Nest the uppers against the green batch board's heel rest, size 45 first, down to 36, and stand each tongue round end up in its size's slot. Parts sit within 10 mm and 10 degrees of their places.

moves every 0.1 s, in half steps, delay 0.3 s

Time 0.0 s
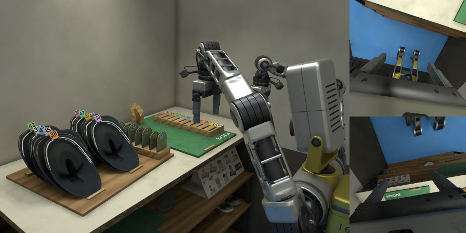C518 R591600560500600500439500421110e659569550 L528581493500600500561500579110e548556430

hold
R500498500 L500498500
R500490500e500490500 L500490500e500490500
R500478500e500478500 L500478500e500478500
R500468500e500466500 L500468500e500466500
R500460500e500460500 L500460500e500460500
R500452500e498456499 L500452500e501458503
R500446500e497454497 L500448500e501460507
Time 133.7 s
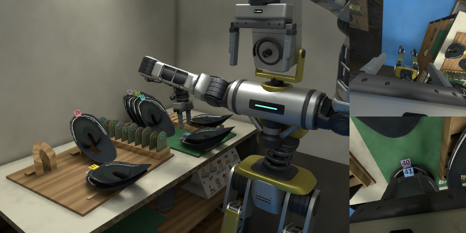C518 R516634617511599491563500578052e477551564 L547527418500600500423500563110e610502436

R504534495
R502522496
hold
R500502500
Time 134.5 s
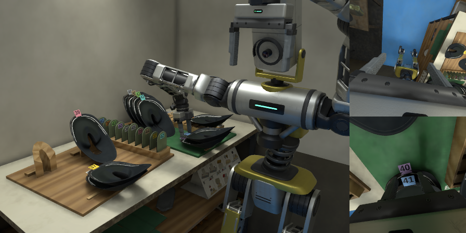C518 R518646616515598487564500577052e478556569 L547527418500600500423500563110e610502436

hold
R505488498
R513468490
R517444486
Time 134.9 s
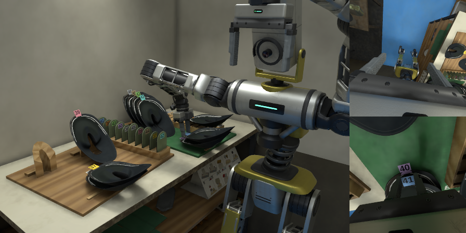C518 R518646616515598488564500577031e478556569 L547527418500600500423500563110e610502436

R521424483
R510408491501500503500
R494402504504500506500
R473410523510500513500
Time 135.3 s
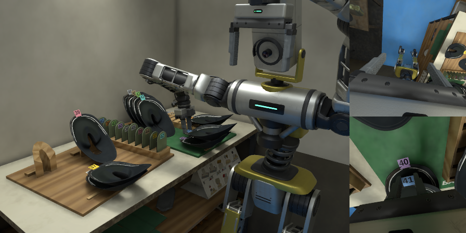C518 R519642615514598488564500577031e477553567 L547527418500600500423500563110e610502436

R449428541517498521500
R436442553521498527500
R432450556523500527500
R432456556523500527500
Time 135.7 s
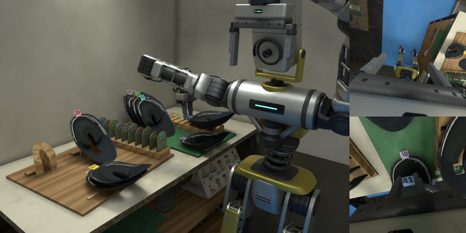C518 R520622614511599491564500576031e476548561 L547527418500600500423500563110e610502436

R430462555525500528500
R430468555525500528500
R432474556523498527500
R432478556523498527500
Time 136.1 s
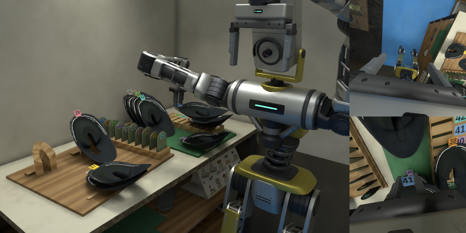C518 R504609627489599508564500577031e476545559 L547527418500600500423500563110e610502436

R432480556524500530500
R433480554524500530500
R433482554523500527500
R433488554523500527500
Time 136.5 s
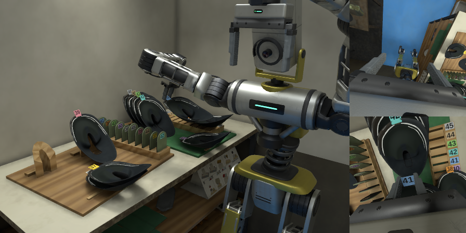C518 R489603639469592525563500578031e477543560 L547527418500600500423500563110e610502436

R433498554523500527500
R442512547519500521500
R458528536511500514500
R473532523508500508500
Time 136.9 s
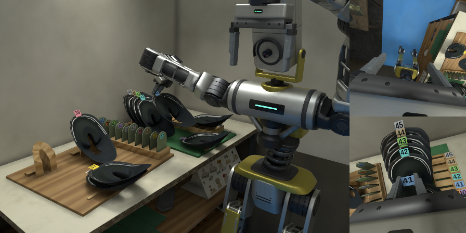C518 R477599649453580538563500578031e478543562 L547527418500600500423500563110e610502436

R484526513
R493514506
R497506501
hold
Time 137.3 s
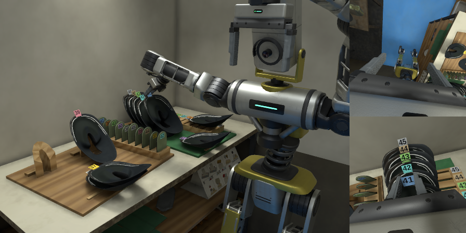C518 R465603659442567547563500578031e479546566 L547527418500600500423500563110e610502436

R500500500
hold
hold
hold
hold
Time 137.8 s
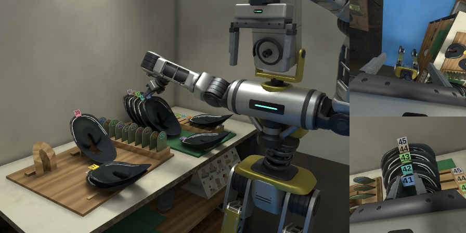C518 R464605659442566547563500578031e479547567 L547527418500600500423500563110e610502436

R498512504
R495524507498500499500
R493526506
R495520502499500497500
R497514501499500497500
R499508502
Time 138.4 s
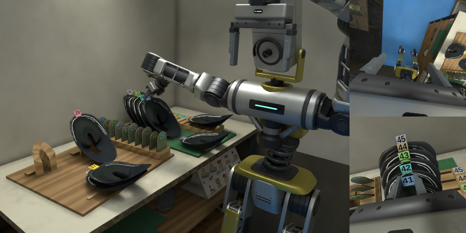C518 R463608660442567547563500578031e479548568 L547527418500600500423500563110e610502436

hold
R500500500500500500521
hold
hold
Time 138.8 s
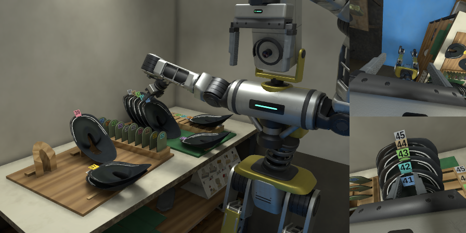C518 R462611661443568546563500578031e480549569 L547527418500600500423500563110e610502436

R500500500
R501498498
R511484490
R523466482
R526454481
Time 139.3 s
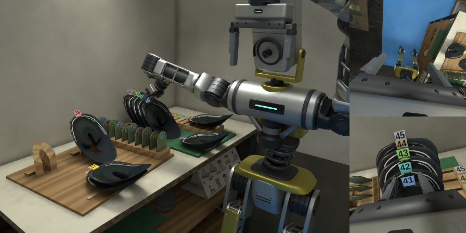C518 R462611661443568546563500578052e480549569 L547527418500600500423500563110e610502436

R521454483
R514466489
R509480493
R505490498
